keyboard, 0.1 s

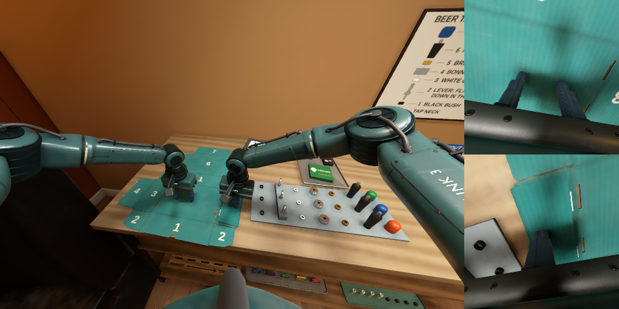R 14 492 355, -3 100 2, -98 -3 22, 0. L -188 498 392, 0 100 1, -98 0 20, 51. Base. Camera 513, 0 59 81, 100 0 0

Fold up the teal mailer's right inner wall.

R> d3 r2 L> a1 r2 x40
